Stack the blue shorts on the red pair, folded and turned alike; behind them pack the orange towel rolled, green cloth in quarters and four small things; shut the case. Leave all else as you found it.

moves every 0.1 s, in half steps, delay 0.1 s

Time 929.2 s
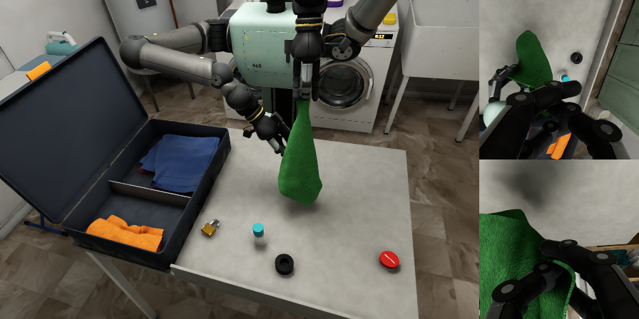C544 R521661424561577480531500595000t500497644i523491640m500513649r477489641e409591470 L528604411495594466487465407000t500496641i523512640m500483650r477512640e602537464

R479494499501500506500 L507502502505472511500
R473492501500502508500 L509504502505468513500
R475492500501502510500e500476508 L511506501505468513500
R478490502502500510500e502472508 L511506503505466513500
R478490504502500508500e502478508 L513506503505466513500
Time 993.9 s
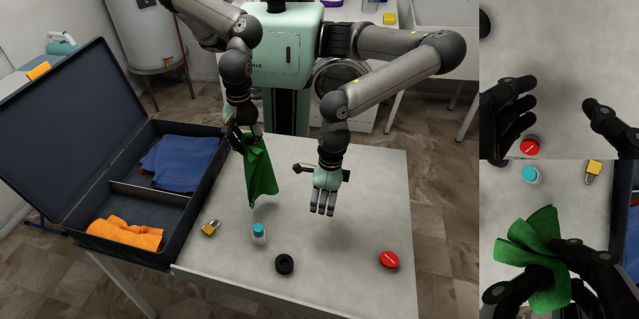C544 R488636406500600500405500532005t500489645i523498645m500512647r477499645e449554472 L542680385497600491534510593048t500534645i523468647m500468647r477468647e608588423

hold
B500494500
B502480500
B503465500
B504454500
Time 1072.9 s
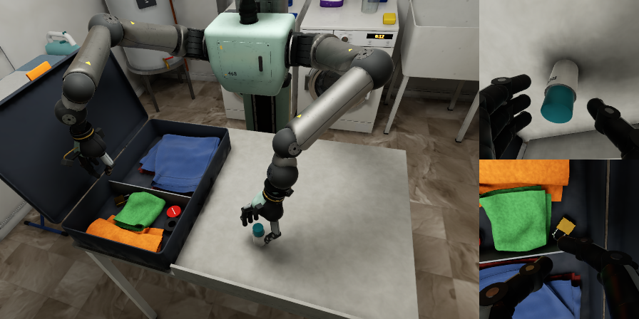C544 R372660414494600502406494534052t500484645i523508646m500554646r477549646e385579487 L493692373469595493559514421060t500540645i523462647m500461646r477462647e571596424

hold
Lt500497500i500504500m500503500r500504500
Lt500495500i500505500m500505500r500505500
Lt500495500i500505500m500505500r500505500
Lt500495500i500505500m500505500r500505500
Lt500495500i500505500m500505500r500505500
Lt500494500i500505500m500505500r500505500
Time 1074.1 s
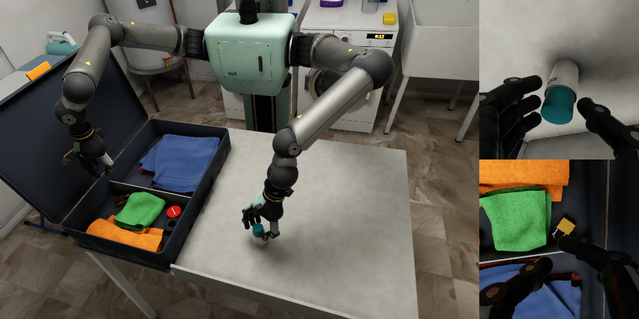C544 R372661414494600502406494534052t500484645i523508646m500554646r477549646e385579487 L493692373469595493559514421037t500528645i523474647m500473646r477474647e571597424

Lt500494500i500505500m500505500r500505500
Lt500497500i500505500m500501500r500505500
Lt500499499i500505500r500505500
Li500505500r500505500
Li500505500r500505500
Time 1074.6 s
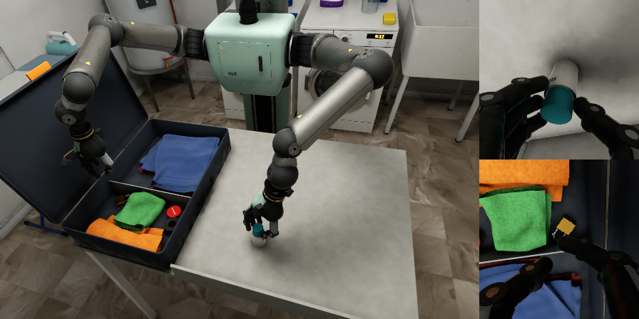C544 R372661414494600502406494534052t500484645i523508646m500554646r477549646e385579487 L493692373469595493560514421030t500524646i523481647m500476647r477481647e571596424

Li500505500r500506500
Li500505500r500506500
Li500505500r500506500
Li500505500r500506500
Li500505500r500506500
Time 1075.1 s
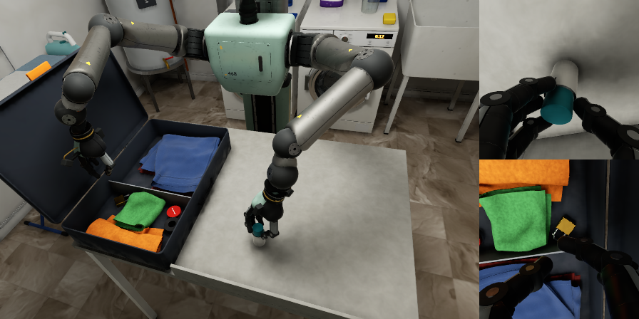C544 R372661414494600502406494534052t500484645i523508646m500554646r477549646e385579487 L493692373469595493559514421030t500524645i523488647m500476647r477489647e571597424

Lt500498499i500501499r500501499
Lt500494498i500502498m500503499r500502498
Lt500493498i500502498m500504499
Lt500493498i500504499r500502499
Lt500493498m500504499
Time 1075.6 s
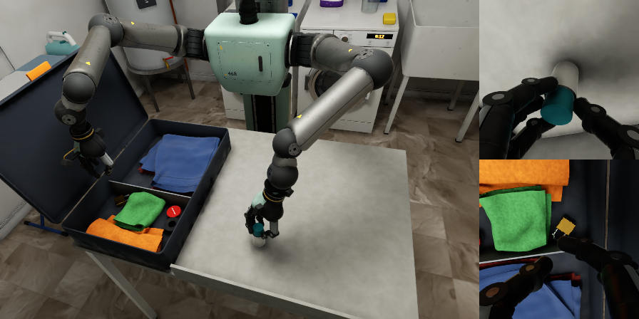C544 R372661414494600502406494534052t500484645i523508646m500554646r477549646e385579487 L493692373469595493560514421029t500523644i523489646m500476646r477493646e571597424

Li500504498
Lt500493498i500505498m500505499r500503499
hold
L500484502t500492498
L499458502
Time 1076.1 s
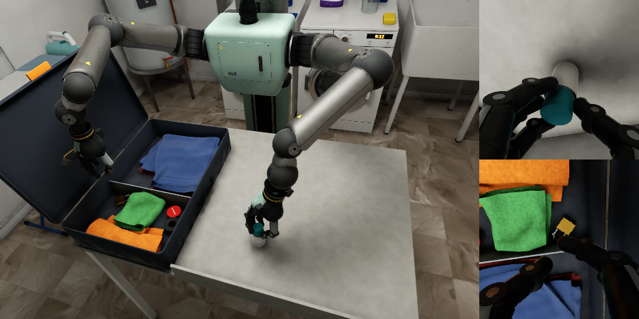C544 R372661414494600502406494534052t500484645i523508646m500554646r477549646e385579487 L493692373469595493560514421028t500523644i523490647m500477647r477493646e571597424

L495436503m500506499
L489432507t500492498r500503499
L482434509t500491497m500507498
L475440508t500491497i500504499m500508498
L468442510t500491497m500509498r500504499
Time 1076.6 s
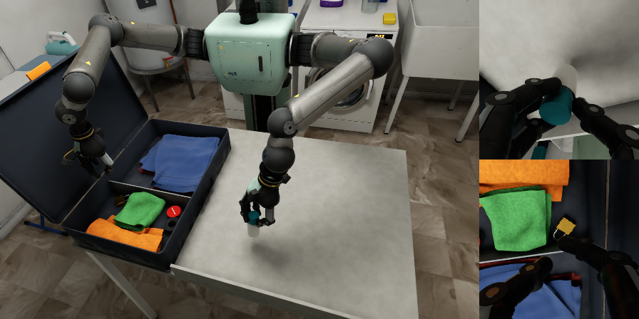C544 R372660414494600502406494534052t500484645i523508646m500554646r477549646e385579487 L490676374469595493559514421028t500522644i523493645m500476647r477493646e571590426

L462448514i500501500m500509497
L455454516
L451462517
L445470518
L443476519
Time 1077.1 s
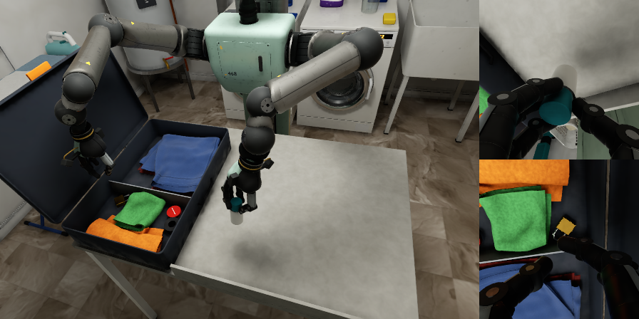C544 R372661414494600502406494534052t500484645i523508646m500554646r477549646e385579487 L478664377469595493559514421027t500521644i523495645m500476647r477495646e563584427

L440480517e445486502
L439480518e443488502
L439482518
L439486520
L441490519
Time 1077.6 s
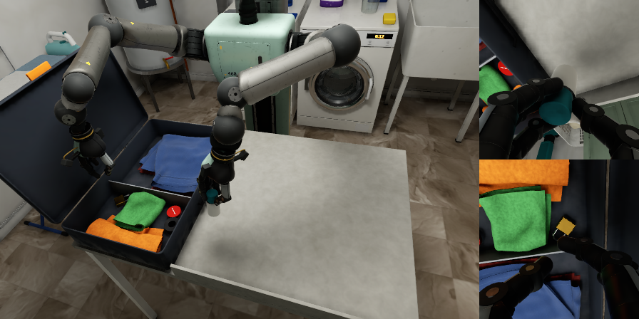C544 R372661414494600502406494534052t500484645i523508646m500554646r477549646e385579487 L461660382469595493559514421027t500521644i523495645m500476647r477495646e550581428

L441492519
L439496520
L439498518
L439498518
L440498517
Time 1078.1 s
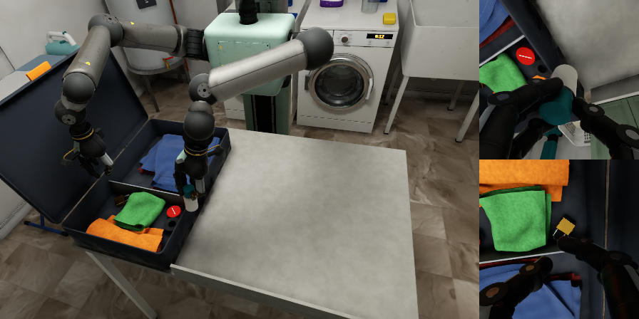C544 R372661414494600502406494534052t500484645i523508646m500554646r477549646e385579487 L444659387469595494559514421027t500521644i523495645m500476647r477495646e535582429

L440498517498498500500t500490497m500510497r500502499
L440500517
L440500517
L439500518
L440504517
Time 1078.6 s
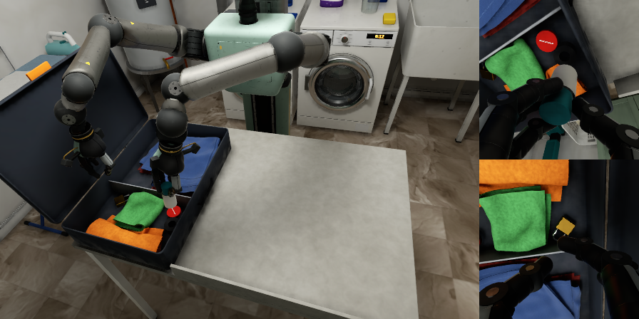C544 R372661414494600502406494534052t500484645i523508646m500554646r477549646e385579487 L427659391469595493560514421027t500521644i523495645m500476647r477494646e518584433

L442512517
L448522513
L455534511
L468548510e458538513
L483558506e476538502
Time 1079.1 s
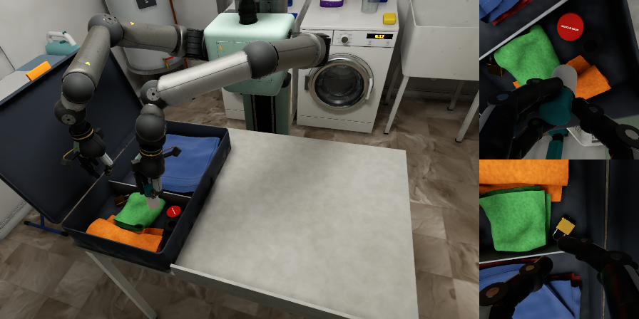C544 R372661414494600502406494534052t500484645i523508646m500554646r477549646e385579487 L412666394469595493560514421027t500521644i523495645m500476647r477494646e502590439

L495560503e488538495
L500562502e490536494
L503548503e493528496
L505522503r500501500e495520497
Le496512499
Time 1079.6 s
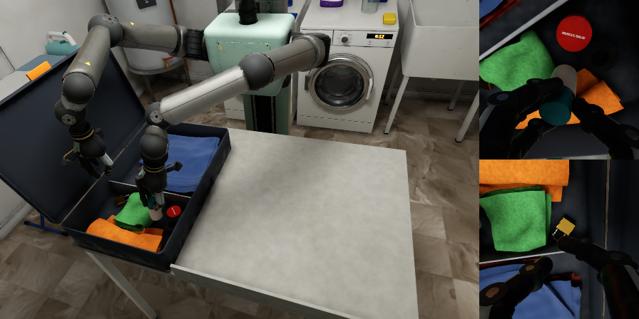C544 R372661414494600502406494534052t500484645i523508646m500554646r477549646e385579487 L410681395469595493560514421027t500521644i523495645m500476647r477494646e499599438

hold
hold
L504504501501502498500
L506510500505502497500
L507516502507502496500
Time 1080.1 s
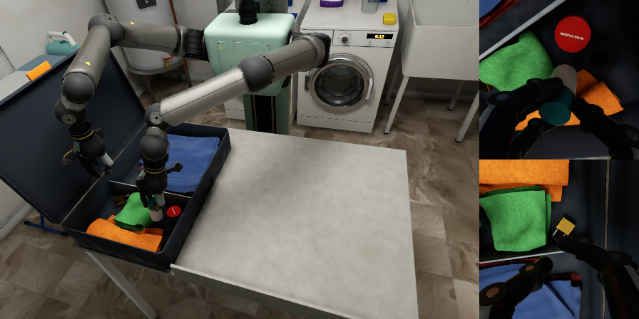C544 R372661414494600502406494534052t500484645i523508646m500554646r477549646e385579487 L411682395470595494559514421027t500521644i523495645m500476647r477494646e499600438

L507520502505502497500
L507522502
L505524503
L505524503500500498500
L503518503
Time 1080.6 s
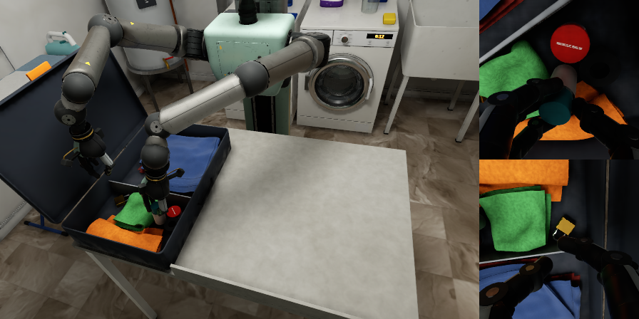C544 R372661414494600502406494534052t500484645i523508646m500554646r477549646e385579487 L411688394472596497559515421027t500521644i523495645m500476647r477494646e496604439

L503514503500500500500
L505508503
hold
L505502503
hold
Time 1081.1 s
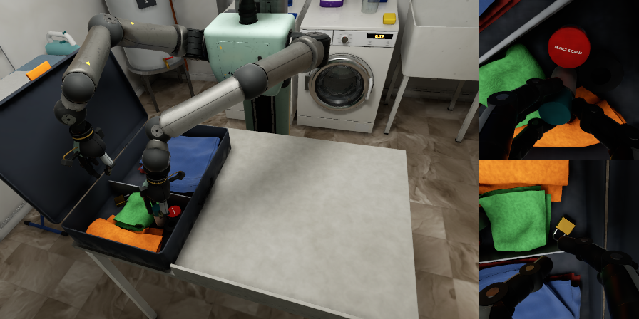C544 R372661414494600502406494534052t500484645i523508646m500554646r477549646e385579487 L411691395472596497559515421027t500521644i523495645m500476647r477494646e495607439

hold
Lt500495499m500506499r500501500
Lt500499500m500501500r500501500
Lt500501500i500499500m500499500r500499500
hold
Lt500501500i500498500m500499500r500498500
Lt500501500i500497501m500499500r500498500
Lt500505500i500493501m500495500r500493500
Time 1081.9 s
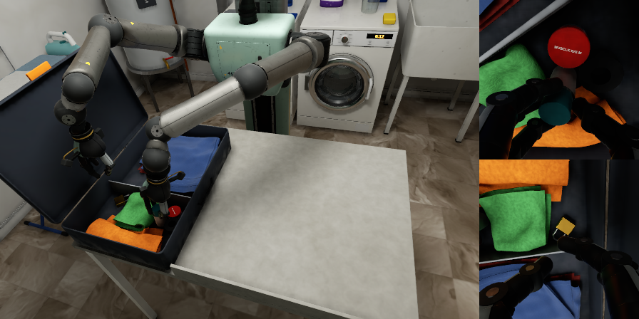C544 R372661414494600502406494534052t500484645i523508646m500554646r477549646e385579487 L411691395472596497559515421031t500523645i523494645m500474647r477493646e495607439

Lt500509500i500485502m500491500r500487500
Lt500512500i500475501m500487499r500483499
Lt500513500i500468501m500484499r500476499
Lt500511500i500473500r500475499
Lt500507500i500489500m500496500r500486500
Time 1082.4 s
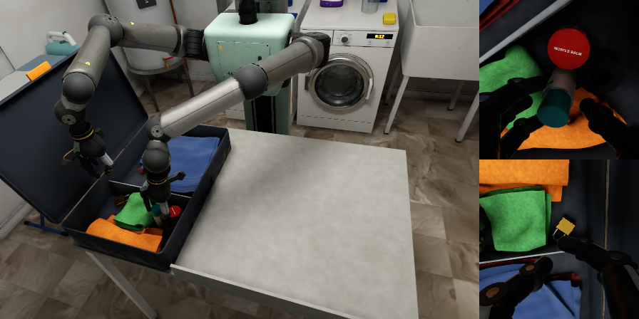C544 R372661414494600502406494534052t500484645i523508646m500554646r477549646e385579487 L411691395473596498559515421054t500533645i523472646m500461646r477476646e495607439

Lt500503500i500500501m500502500r500496501
Lt500501500m500504500
Lt500499500m500504500
Li500502500m500504500
Lm500504500
Lt500499500m500504500
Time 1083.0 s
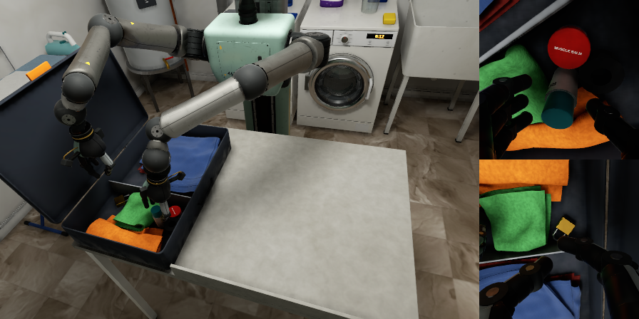C544 R372661414494600502406494534052t500484645i523508646m500554646r477549646e385579487 L411691395472596497559515421060t500539645i523463647m500460646r477464647e495607439

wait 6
L504496501
hold
L505496503
L505496503
L507490502
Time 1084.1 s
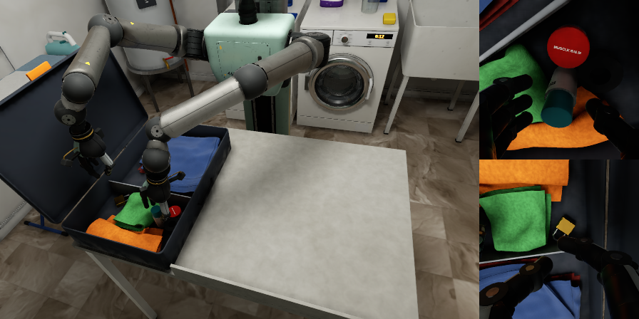C544 R372661414494600502406494534052t500484645i523508646m500554646r477549646e385579487 L411691394473596497559515421057t500538645i523464647m500463646r477464647e495607439

L509484504
L511474503
L514466505
L516456504
L517448504
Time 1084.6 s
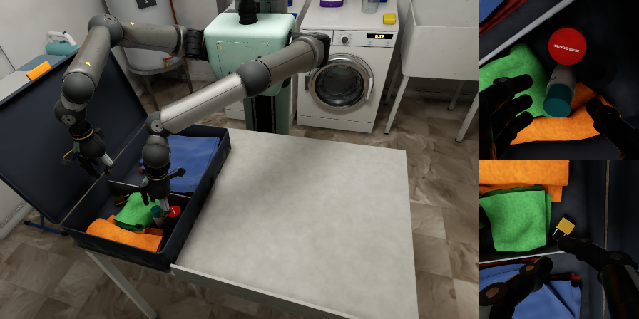C544 R372661414494600502406494534052t500484645i523508646m500554646r477549646e385579487 L413686395472596497559515421057t500538645i523464647m500463646r477464647e497603438

L516456504
L511478503
hold
hold
hold
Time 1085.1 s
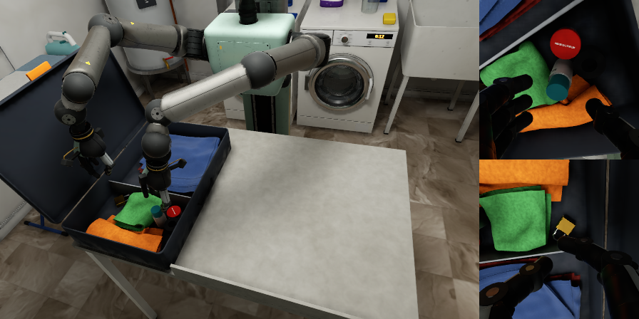C544 R372661414494600502406494534052t500484645i523508646m500554646r477549646e385579487 L415678395472596497559515421057t500538645i523464647m500463646r477464647e500597437

hold
L505498503
L507498502
hold
hold
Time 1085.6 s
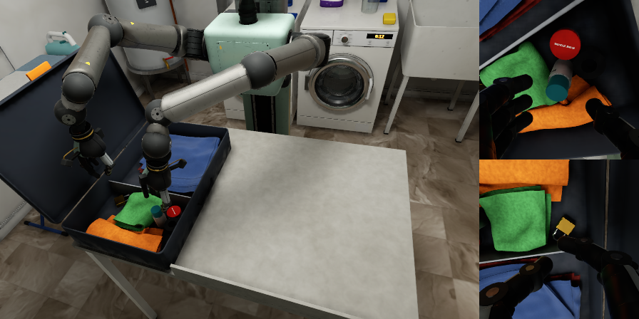C544 R372661414494600502406494534052t500484645i523508646m500554646r477549646e385579487 L415678395472596497559515421057t500538645i523464647m500463646r477464647e501597437

hold
L518472508499500502500
L536444513497500503500e556450484
L552432511495500505500e571444480
L554440511495502505500
L561448505495502503500
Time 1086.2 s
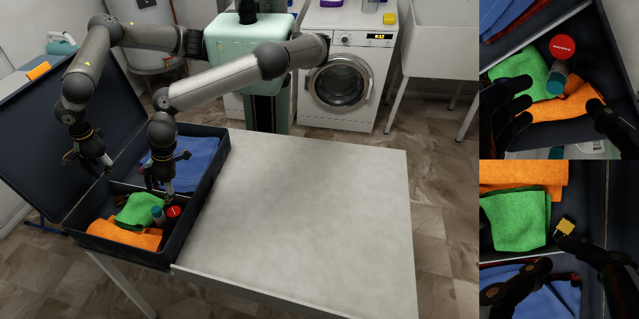C544 R372661414494600502406494534052t500484645i523508646m500554646r477549646e385579487 L421669396470595495559514420057t500538645i523464647m500463646r477464647e511589434

L565456504497502503500
L569462503
L572466500498500500500
L576470497496502501500
L578476497497502503500
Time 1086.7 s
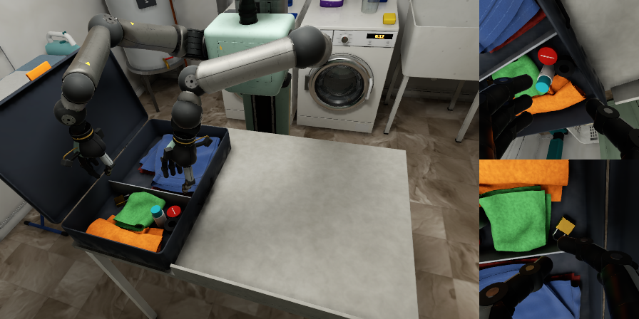C544 R372661414494600502406494534052t500484645i523508646m500554646r477549646e385579487 L438657397468594492558513419057t500538645i523464647m500463646r477464647e533580430

L577484495
L571488494498500500500e562492501
L545494497e536492503
hold
hold
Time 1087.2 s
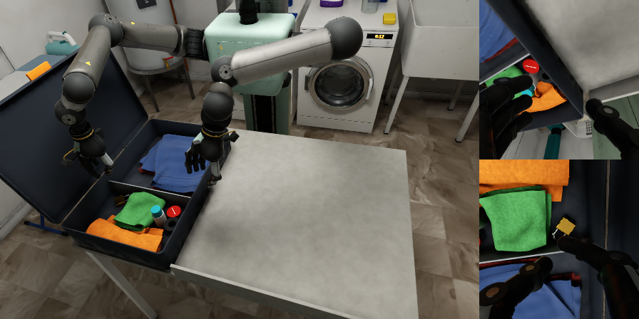C544 R372660414494600502406494534052t500484645i523508646m500554646r477549646e385579487 L456653395466593489557512418057t500538645i523464647m500463646r477464647e551577429

L499498502
L502498501
hold
hold
L502498500
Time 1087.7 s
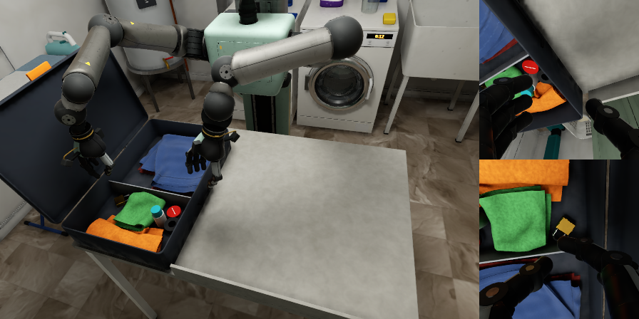C544 R372661414494600502406494534052t500484645i523508646m500554646r477549646e385579487 L456653395466594490557511418057t500538645i523464647m500463646r477464647e551577430

hold
hold
hold
hold
B494500500
B485500500
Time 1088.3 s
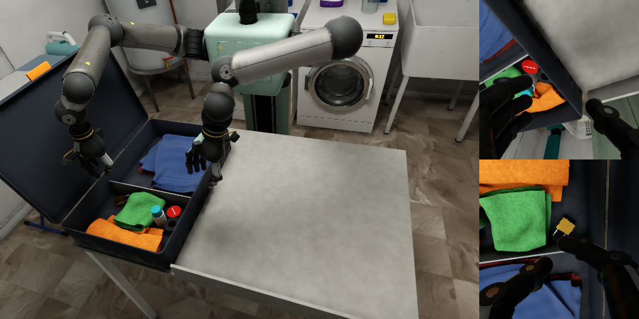C544 R372661414494600502406494534052t500484645i523508646m500554646r477549646e385579487 L456653394466594490557512418057t500538645i523464647m500463646r477464647e551577430

B474500500
B463500500
L504494509 B453500501
B447500501
B440500501
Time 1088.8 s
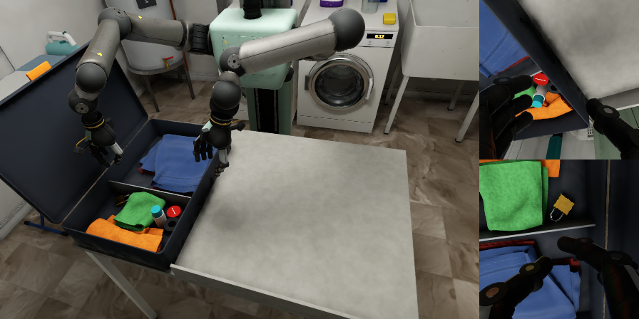C544 R377660429494600502406494534052t500484645i523508646m500554646r477549646e389578502 L461653409466594490557511419057t500538645i523464647m500463646r477464647e557577445

B435500501
B433500501
B433500500
B435500500
B436500501
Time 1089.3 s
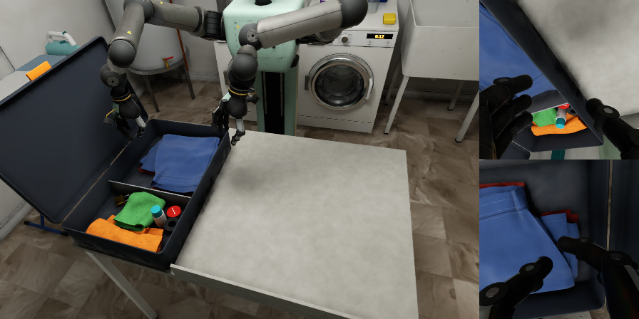C544 R388660462494600502406494534052t500484645i523508646m500554646r477549646e400578534 L473653443466594489557511419057t500538645i523464647m500463646r477464647e567577477

B443499501
B449499501
B457500500
B466501500
B477500500
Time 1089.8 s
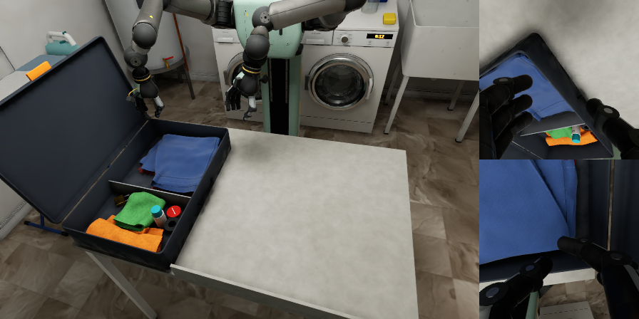C544 R397660490494600502406494534052t500484645i523508646m500554646r477549646e410579562 L482653471466594489557511419057t500538645i523464647m500463646r477464647e576577506

B487500500
hold
hold
hold
hold
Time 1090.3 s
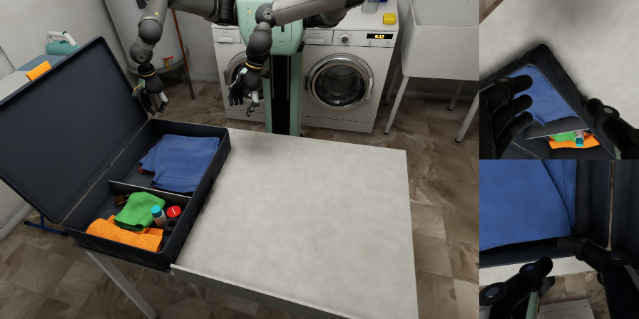C544 R399661495494600502406494534052t500484645i523508646m500554646r477549646e412579568 L484654476466594490557512419057t500538645i523464647m500463646r477464647e578578512

hold
hold
hold
hold
R512496522493514498500t500487500i500516500m500474500r500478500 L515494500500502500500t500502500i500498500m500498500r500498500
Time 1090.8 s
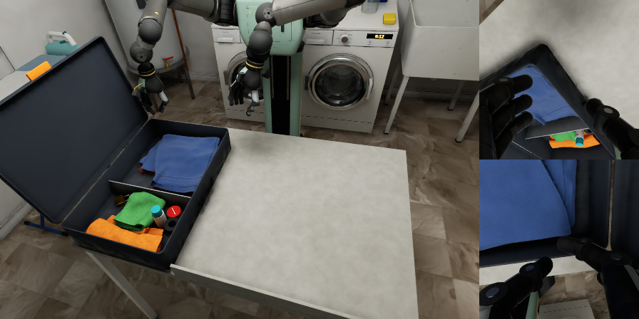C544 R399660496494600502406494534052t500484645i523508646m500554646r477549646e412579568 L484653477466594489557511419057t500538645i523464647m500463646r477464647e578577512

R522492544485526498500t500483500i500523500m500477500r500481500 L529490501499506502500t500505500i500495500m500495500r500495500
R524488554481532497500t500482500i500520500m500485500r500488500 L536486503499508502500t500509500i500491500m500492500r500491500
R526488551483532496500t500484500i500520500m500501500r500502500 L535486501499508502500t500511500i500489500m500489500r500489500
R524488545483532496500t500486500i500516500m500508500r500509500 L534490497498508500500t500512500i500488500m500488500r500488500
R523488542483532496500t500487500i500515500m500511500r500511500 L534492495500506500500t500513500i500488500m500488500r500488500
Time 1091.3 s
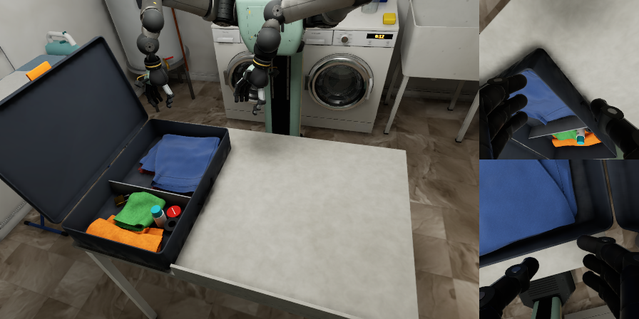C544 R404659505496599491416501554050t500467645i523530647m500534647r477534647e399579585 L490651477465593490553511416071t500545645i523456647m500456646r477456647e586577513

R521488542483532496500t500487500i500513500m500511500r500512500 L534490495500506502500t500512500i500489500m500490500r500489500
R521486542483532496500t500487500i500512500m500512500r500512500 L533490500500508502500t500508500m500493500
R518486539484532496500t500489500i500510500m500509500r500510500 L533492500498508500500
R515486533484530496500m500506500r500506500 L532492498498506500500
R511486528483530496500 L532492498500506502500
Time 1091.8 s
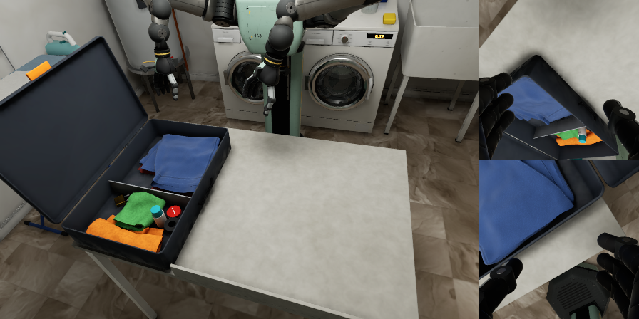C544 R409656516494597476436514575083t500449645i523550647m500550647r477550647e389582602 L499649475463593492547511412098t500558645i523442647m500443647r477442647e594577514

R508486525483532496500 L531492498500508502500
R507486521483532496500 L531492498498508500500
R504484515484530494500e492504527 L529492501498506500500e519494510
R500484515483528490500 L531492500500506502500
R497482513480526487500 L531490498499506502500
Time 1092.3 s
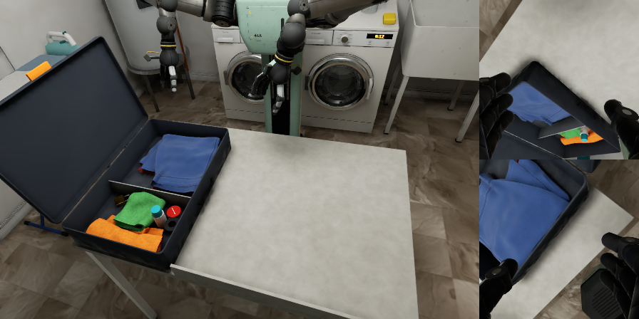C544 R410652521489592463460530587089t500446645i523553647m500553647r477553647e385586612 L507647475462592494541511410099t500559645i523442647m500442647r477442647e601577516

R493482512480524485500 L529492499498506500500
R489480513478526485500 L531492498498506500500
R485478514478526485500 L531492498498506500500
R484478517480524485500 L531492500
R482478517480524485500 L529494501500504502500
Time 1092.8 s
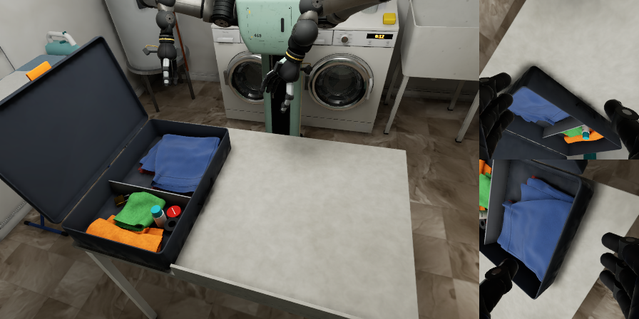C544 R407647524490585448488551585090t500445645i523553647m500553647r477553647e381595625 L514645474460592495536510407099t500559645i523442647m500442647r477442647e608577519

R482476517480526485500 L529494499499506502500
R480476518480526487500 L528494497498506500500
R478476518480526487500 L531494498498506500500
R478474518478524485500 L529494499499506502500
R478474518478524485500 L527492499499506502500
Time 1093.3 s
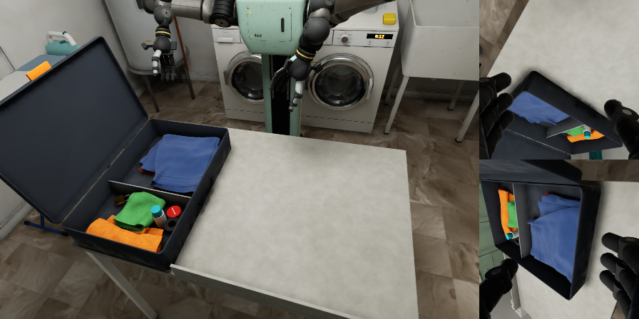C544 R401641528487575435515566573090t500445645i523553647m500553647r477553647e379606637 L522644473459591496531509405099t500559645i523442647m500442647r477442647e614579521

R478474518480526485500 L527492499498506500500
R477476516480526485500 L525494500498506500500
R477476516480524485500 L525496500500506500500
R477476516478524485500 L522496498500506500500e508496508
R479476516480526487500 L520496499499504502500
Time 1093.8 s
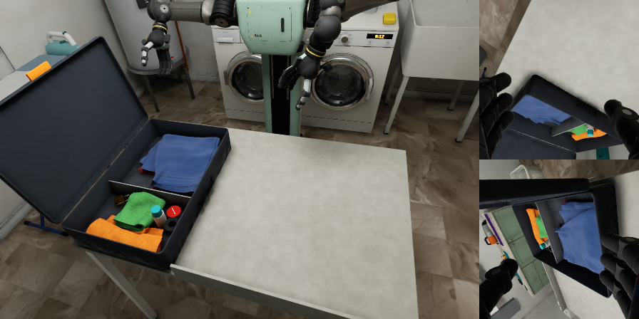C544 R394634532481563425541575552090t500445645i523553647m500553647r477553647e380618646 L529642472458591497525509404099t500559645i523442647m500442647r477442647e618579523

R479476516480524485500 L520496499499504502500
R481476513480514478500 L520498499498504500500
R481478513483504473500 L518496499498504500500
R476478512484498469500e516542537 L516496500
R476478512483498467500e517538533 L516496500500502500500
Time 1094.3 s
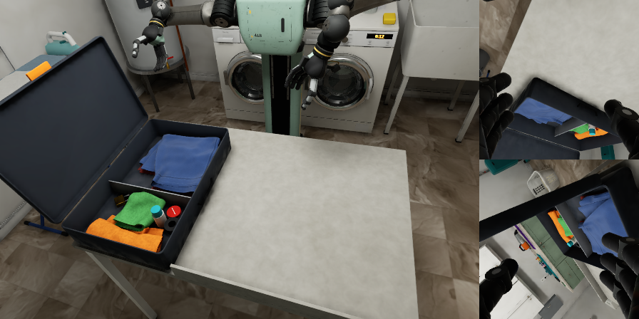C544 R388628536479553418561573531090t500445645i523553647m500553647r477553647e383628653 L534642472457590498521508403099t500559645i523442647m500442647r477442647e621580525

R478478512483496467500 L516496500500502500500
R480476511484496469500 L516496500
R478480512484496469500 L516500500500502500500
R480478509484496469500 L515498500499504502500
R480480509483496467500 L515498500
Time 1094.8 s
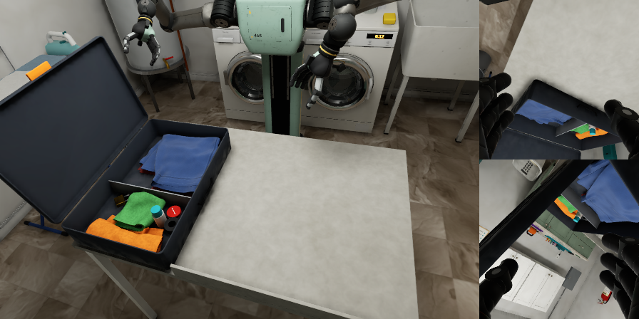C544 R382622539496543410580555523090t500445645i523553647m500553647r477553647e387637660 L538641471456590498519508402099t500559645i523442647m500442647r477442647e623580526

R480480509483496467500e512532505 L516498500500502500500
R478480510481496468500 L515498500500502500500
R478478510482496470500 L512498499
R480480509484496469500 L512498499500502500500
R482480509484496469500 L513496501498502500500
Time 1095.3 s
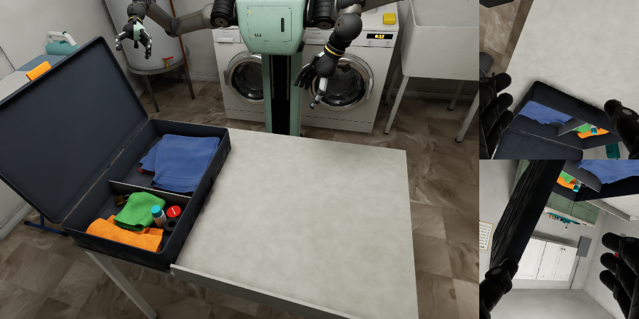C544 R376617541511527404593532520090t500445645i523553647m500553647r477553647e390645662 L541641471455590499517507402099t500559645i523442647m500442647r477442647e626581527

R479482507483496467500 L513496501498502500500
R479480507483496467500e508514506 L512498499
R479480507483496467500 L510498499500502502500
R481482507484496469500 L510498499500504502500
R481480505484496469500e509516502 L508498500
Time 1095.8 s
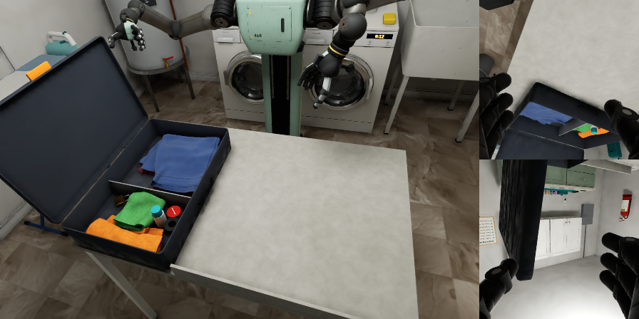C544 R370612542520508402598505521090t500445645i523553647m500553647r477553647e393650664 L544641470455589499515507401099t500559645i523442647m500442647r477442647e627582528

R481482505484498469500e508510506 L506500500498502500500
R489488505489498480500
hold
L502498501
hold
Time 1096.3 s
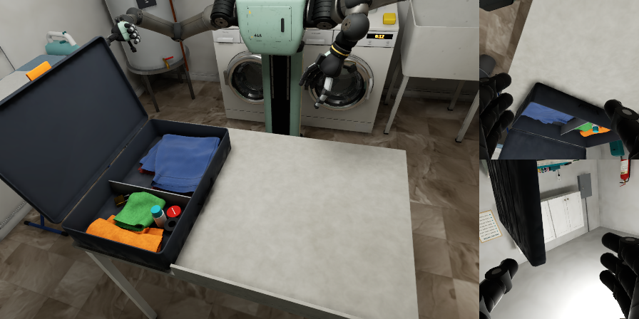C544 R366608543523492403596488523090t500445645i523553647m500553647r477553647e394652664 L545641470454589499514506401099t500559645i523442647m500442647r477442647e627582529

hold
hold
hold
L501500504
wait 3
R500494484500500498500t500506500i500497500m500497500r500497500
